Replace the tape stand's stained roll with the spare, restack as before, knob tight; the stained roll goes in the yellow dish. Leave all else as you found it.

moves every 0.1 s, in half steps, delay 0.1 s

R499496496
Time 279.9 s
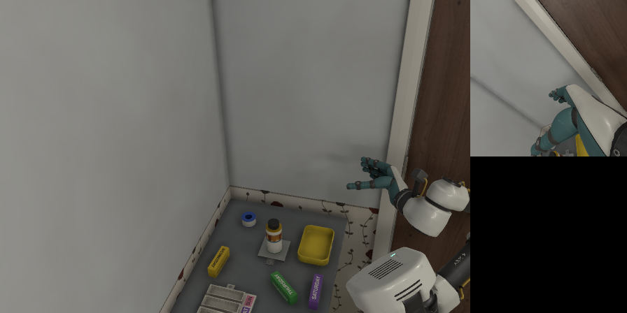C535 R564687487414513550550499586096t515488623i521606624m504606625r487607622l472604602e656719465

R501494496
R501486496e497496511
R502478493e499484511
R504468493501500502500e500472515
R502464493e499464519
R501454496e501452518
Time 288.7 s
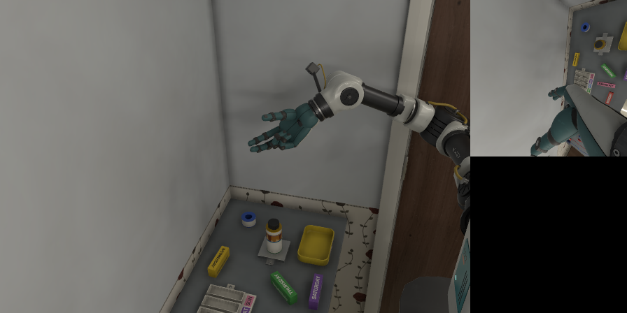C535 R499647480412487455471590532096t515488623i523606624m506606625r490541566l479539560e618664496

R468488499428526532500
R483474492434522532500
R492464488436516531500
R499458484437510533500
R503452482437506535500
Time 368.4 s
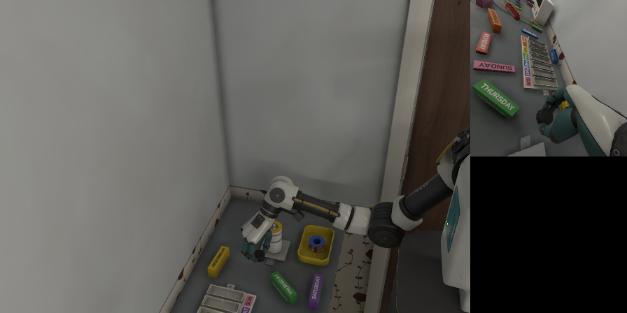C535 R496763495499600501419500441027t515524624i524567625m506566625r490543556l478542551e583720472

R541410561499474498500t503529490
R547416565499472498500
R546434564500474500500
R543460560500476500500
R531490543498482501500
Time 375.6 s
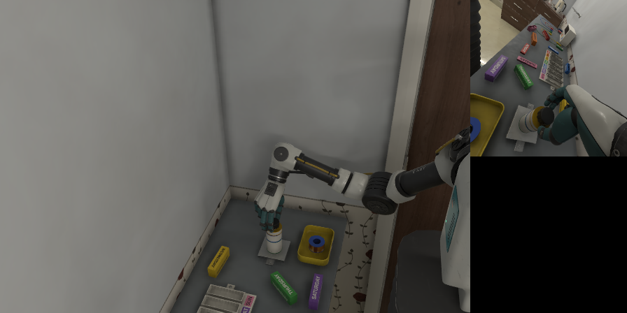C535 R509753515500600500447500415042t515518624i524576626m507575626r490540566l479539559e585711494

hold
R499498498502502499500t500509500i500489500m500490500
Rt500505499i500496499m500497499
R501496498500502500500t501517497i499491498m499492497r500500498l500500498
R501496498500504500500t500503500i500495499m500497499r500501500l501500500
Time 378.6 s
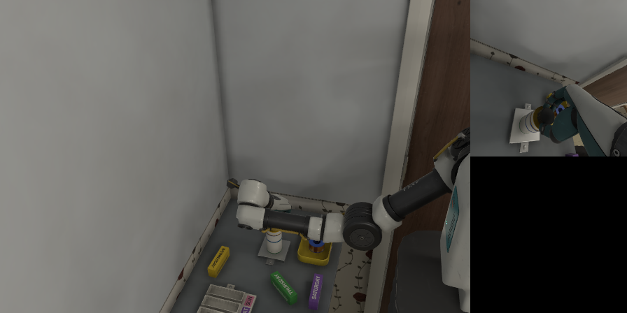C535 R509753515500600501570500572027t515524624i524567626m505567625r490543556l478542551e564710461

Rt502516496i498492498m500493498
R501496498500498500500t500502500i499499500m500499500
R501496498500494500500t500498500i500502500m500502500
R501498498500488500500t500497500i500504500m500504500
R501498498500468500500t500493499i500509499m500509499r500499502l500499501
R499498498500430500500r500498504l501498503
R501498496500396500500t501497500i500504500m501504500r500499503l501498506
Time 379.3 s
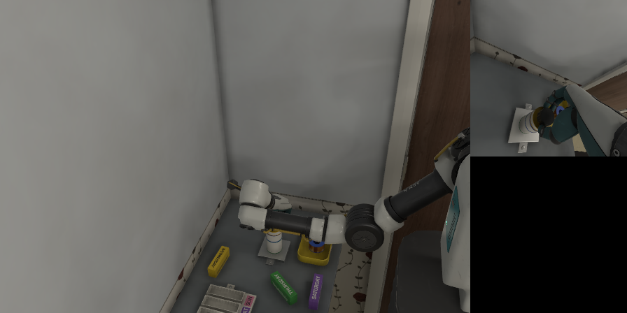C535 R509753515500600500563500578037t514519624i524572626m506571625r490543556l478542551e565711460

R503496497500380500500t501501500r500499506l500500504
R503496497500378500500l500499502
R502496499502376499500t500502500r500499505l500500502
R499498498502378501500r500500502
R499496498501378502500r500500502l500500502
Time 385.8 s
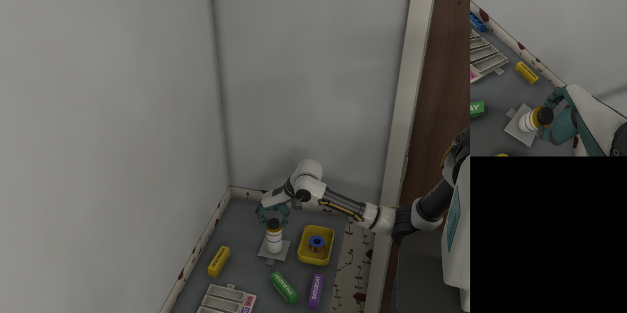C535 R509753515500600501402500517042t515518624i524575625m507575625r490540565l479539558e601725477

R499496498498380499500l500500501
R499496498498378499500
R499494498498380499500
R499492498496414499500
R501492496496458501500
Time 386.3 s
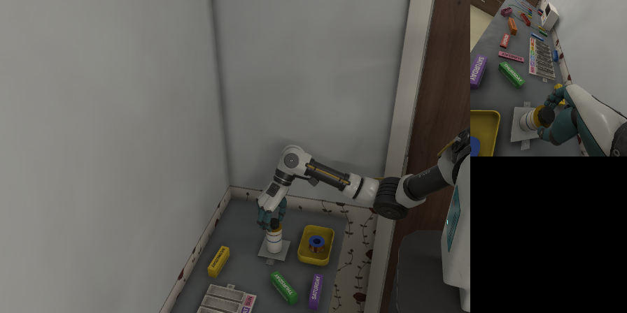C535 R509754515500600502432501426042t515518624i524575625m507575625r490540566l479539560e590714493

hold
R505496496
hold
hold
hold
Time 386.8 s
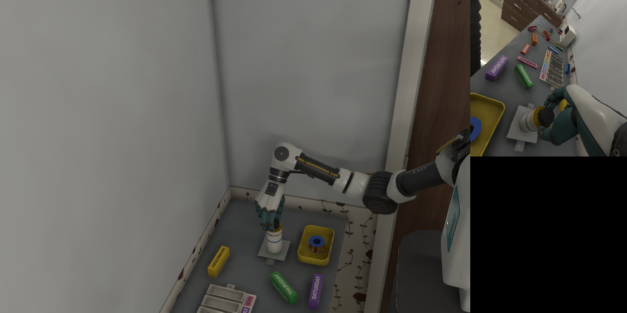C535 R509753515499600500447500415042t515518624i524575625m507575625r490540566l479539560e585711494

R499498498
hold
hold
R501496498502500499500
hold
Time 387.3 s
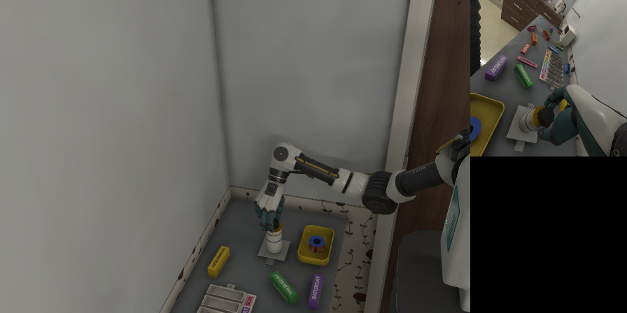C535 R509753515499600500447500415042t515518624i524575625m507575625r490540566l479539560e585711494

hold
R501496496500502500500t500509500i500491500m500491500
Rt500504500i499498500m500498500
R501498498500502500500t501516497i499492499m499493498r500500498l500500498
R501498498500502500500t500499500i500499500m500495500r500500501l501500500
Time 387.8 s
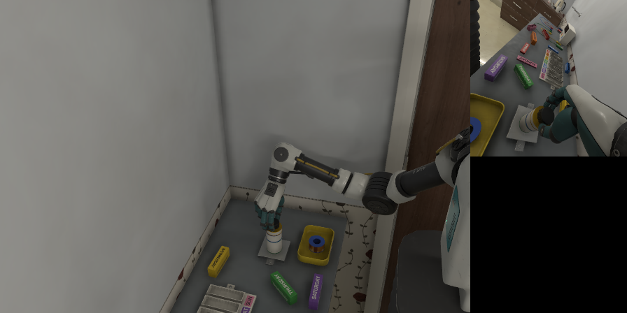C535 R509753515500600501446500416033t515523624i524571625m507571625r490540566l479539560e585711493

R501496498500506500500i500501500m500496500
R501496498500510500500t501511498i499494499m500496499r499500500l500501500
R502496499500528500500t502527492i498488497m499491496r500500497l500500498
R502498499500550500500t502524493i499490497m499492496
R501498498500582500500t502523493i499489497m500491497r500500497l501500497
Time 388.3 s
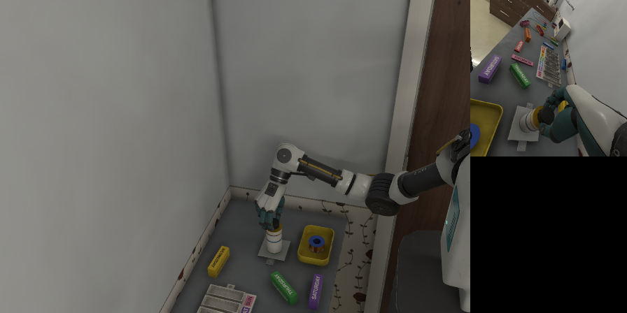C535 R509753515500600500436500423028t515525624i523569625m506569625r490540564l479539558e587712493

R501496498500606500500t503524493i499488497m500490497r500500497
R501496496501620502500t503525492i498487497m500489496r500500497l501501498
R499496496501620502500t503529490i498485496m499487495r500500497l500500498
R499496496501618502500t504532487i498483495m499485494r500500497l500500498
R498496499502616499500t504533486i498482494l500500498
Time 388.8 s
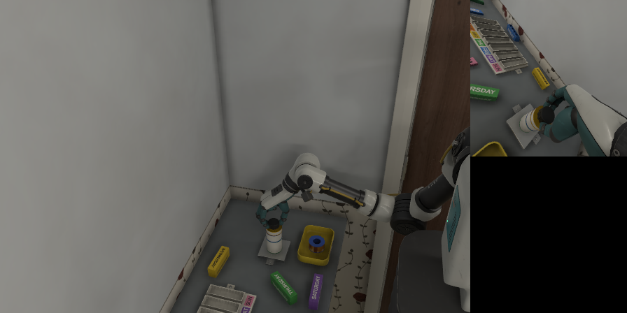C535 R509753515500600500400500503028t515526624i524569625m506569625r490540560l479540554e602723483

R498496499502618499500m500485494r500501498l500501498
R498496499502620499500
R498496499502622499500
R498496501501622498500i497483495r499501499l500501499
R498496501499622498500
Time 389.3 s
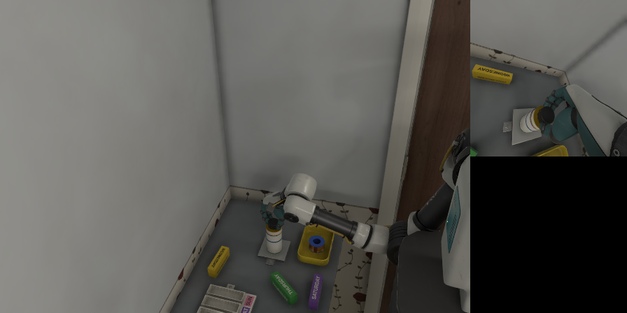C535 R509753515499600500448500585027t514526624i525568625m506568624r491541558l479541552e593727460

R498496501500622500500
R500496500502622499500t505534486r500501499
R500496500501622498500
R500496500499608498500
R500494500499588498500
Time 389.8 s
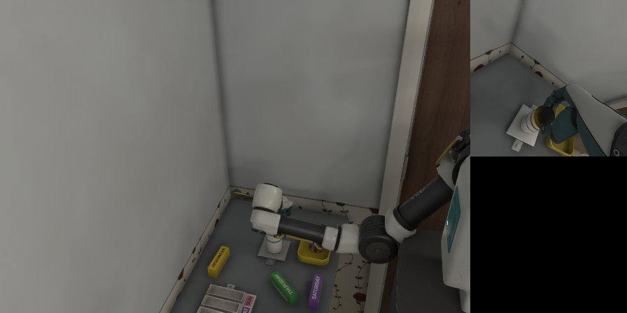C535 R509754515499600501544500590027t514526624i524568625m506568624r490542556l478541551e573717457

R502494499499552498500
Rt508534486r500501499
hold
hold
Rt504520494i498491498m500492497
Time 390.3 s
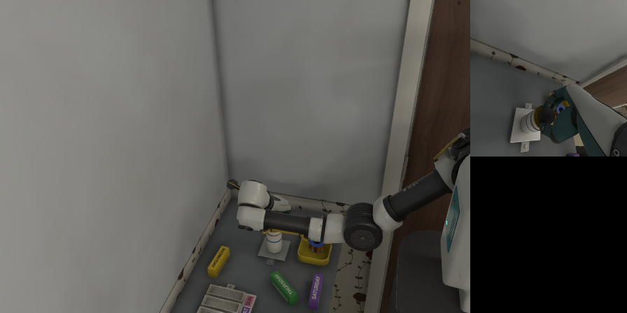C535 R509754515499600501569500572027t514526624i524568625m506568624r490543556l478541551e564710461

R502496501499496498500t499502500i500499500m500499500
R502496501499492498500t499498500i500502500m500502500
R502496499499480498500t499497500i500504500m500504500
R501498498498444499500t500493499i500507500m500508500r500499502l500499502
R501498498498406499500t501494500i500505500m500506500r500500504l500499503
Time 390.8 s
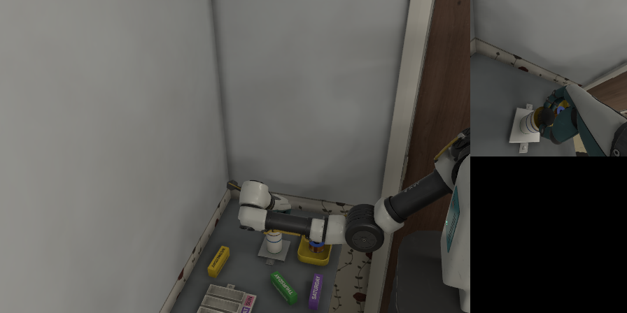C535 R509753515500600501563499578035t513521624i524571625m506571625r490543556l478541551e565711460

R503498497500384500500t501496500m500502500r500499504l500499503
R503496495500378500500t501500500r500498506l501499506
R503496495502378499500t501501500
R501496498502378499500r500501503
R500498500500378500500m500500501r500500502
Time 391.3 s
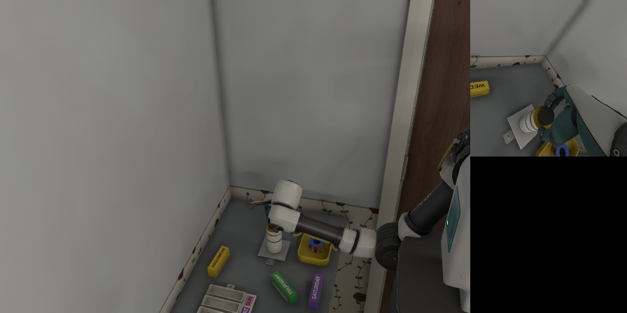C535 R509753515500600500472500596042t515517624i524575625m506575625r490540563l479539558e584724456

R500498500500376500500r500500502l500500501
R499496498500380500500
R501496498498382501500
R499496498498384501500
R501498498498384501500
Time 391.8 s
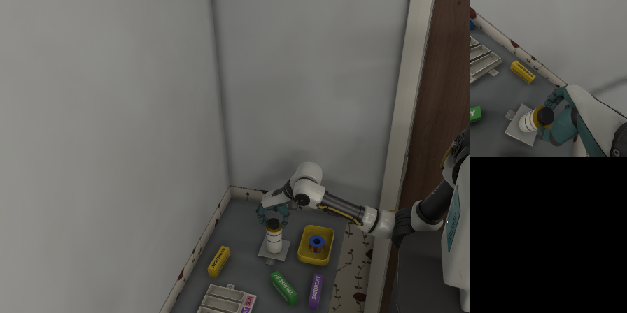C535 R509753515500600501404500527042t515518624i524575625m506575626r490541565l479539559e600727472

R499498496498382499500
R499496498498380499500
R499496498498378499500
R502496499498380499500
R501494498498414499500
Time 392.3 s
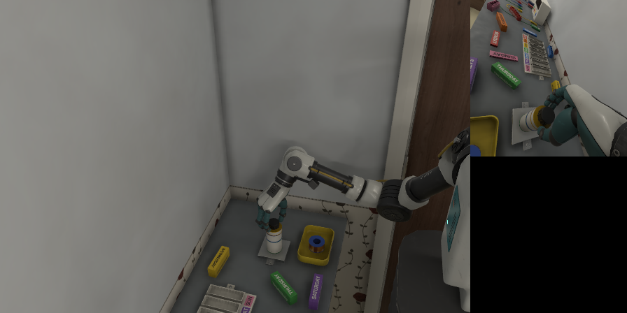C535 R509754515500600501425501434042t515518624i524575625m506575626r490541565l479540559e595717491

R501492496498458501500
hold
hold
hold
hold
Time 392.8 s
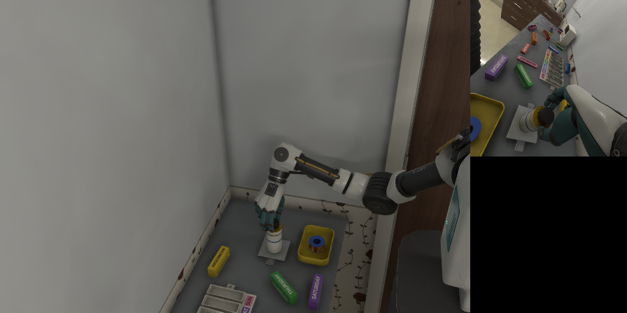C535 R509753515499600501447500415042t515518624i524575625m506575626r490541565l479540559e585711493

Rt500503501i500497501m500496500
R499498498499502498500t500509501i500492501m500492500
Rt501510499i499496499m500495498l500500499
R501496498500504500500t500504500i500494500m500496500l500499500
R501496498501506502500t500507499i499493499m500496499
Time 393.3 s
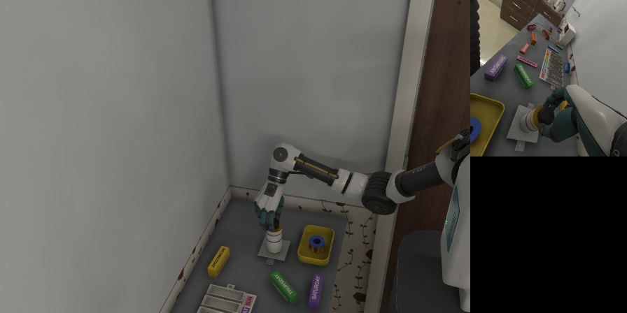C535 R509754515500600500446500416031t515524624i524571625m506570625r490541565l478539559e584711493

R501496498500510500500t502521494i499486497m500489497r500500498l501500498
R501496498500528500500t504535487i498481494m500484493r500500497
R501496498500550500500t505537485i497480493m499483493l501501497
R501496498501582502500t505538485i496479493m499482493r500500497l501500497
R501496498502604499500r500500497l500500498
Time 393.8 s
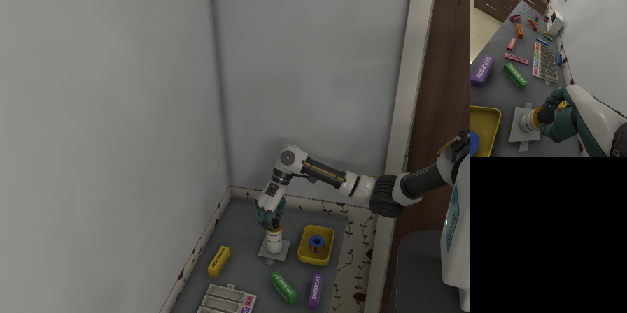C535 R509754515500600500427500432027t514525624i524568626m506568625r490541563l479540556e590714493

R501496498502618499500l500500498
R501496498500620500500t505534486i498480493m500484493r500500497l500500498
R501496498501618502500t505531488i498482494m500486494l500501498
R499496498501618502500t505528490i498484495m500488495r500501497l500501498
R499496496502618499500t505526492m500489496l500501498
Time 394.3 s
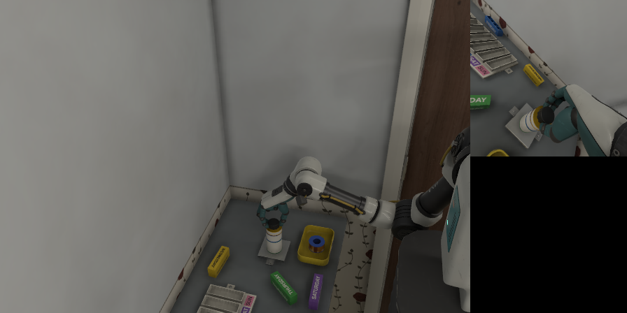C535 R509754515500600500402500522027t514525624i524568626m505567625r491541558l479540553e602725479

R499496496502620499500t504526492i498485496r499501498
R499496496502622499500r499501499l500501499
R499496498502622499500t504525492
R499496498499622498500
R499496498499624498500
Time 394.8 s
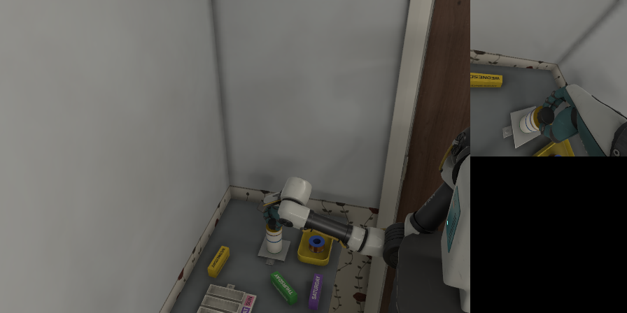C535 R509754515499600500466500594028t514524624i525568626m506567625r490542556l478541551e589726457

R499496498499622498500t504529490i497484495m500488495r500501499
R499496498501620498500
R499494498501606498500t505530489m500487495
R499494498499586498500
R502494499499552498500t507531489
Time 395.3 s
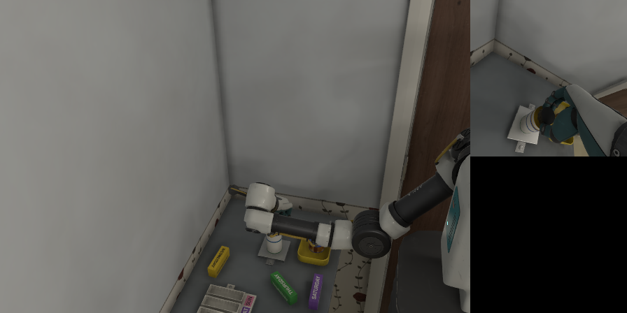C535 R509754515499600501557500582027t513525624i525567626m506567625r490543556l478542551e569714458

Ri497484495
hold
Rt507530490
hold
Rt504517496i499491498m500493498
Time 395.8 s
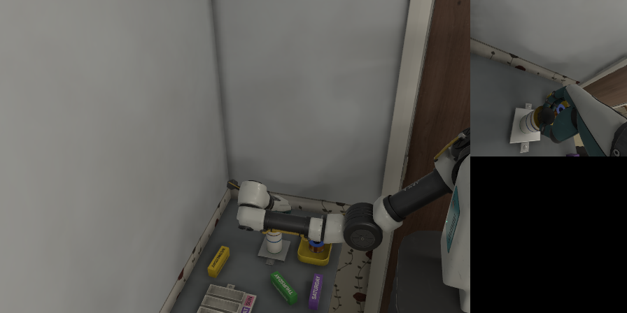C535 R509754515500600501570499572028t514524624i524567626m506567625r490543556l478542551e564710461

R500494500498498501500t500502500i500499500m500499500
R500494500498494501500t500498500i500502500m500502500
R499496498499490498500t500497500i500504500m500504500
R499496498499468498500t501493499i500509499m500508499r500499502l500499501
R501498496499428498500i500507500m500508500r500499504l500499503
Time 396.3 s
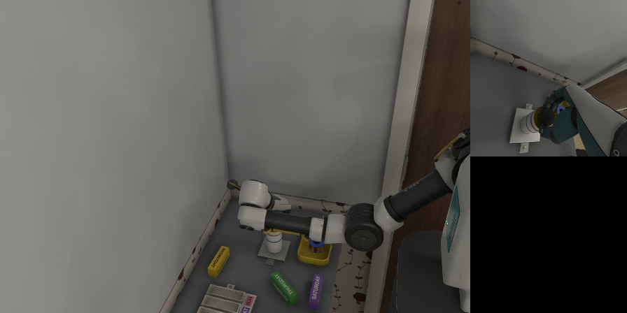C535 R509754515500600501566500575035t513521625i524570626m506571625r490543556l478542551e564710461

R503498495500394500500t501497500i499504500m500504500
R505496494500380500500t501501500i499500500r500499506l501498506
R503496497500376500500m500499500r500500504l500500503
R502496499502378499500r500500503l500500503
R502498499502376499500r500500502l500500502
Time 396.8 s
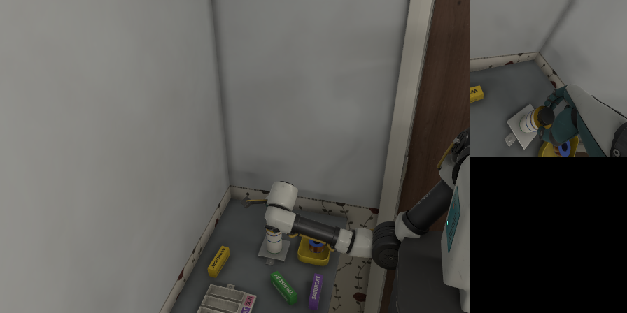C535 R509754515500600500483500598043t515518624i524575625m506576625r490541563l478540557e581723455

R499498498500378500500r500500502l501499503
R499498498500378500500l501500501
R499496498500380500500r500499501l501500501
R501496498500380500500r500499501
R501498498498382499500
